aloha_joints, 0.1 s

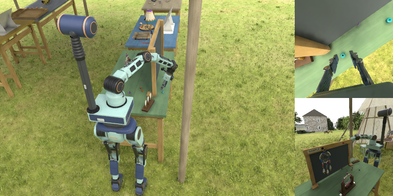R joints 20 79 -26 52 52 65 52, 617 -249 69, 11 32 -94, 95 -30 1, 46. Torso joints 420. Base. Camera -1168 -524 1360, 76 19 -62, 20 -98 -5
[0.349, 1.380, -0.459, 0.915, 0.907, 1.137, 0.904, 0.33, 0.420, 0.000, 0.000, 0.000]

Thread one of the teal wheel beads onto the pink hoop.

[0.348, 1.387, -0.453, 0.927, 0.911, 1.121, 0.894, 0.28, 0.420, 0.000, 0.000, 0.000]
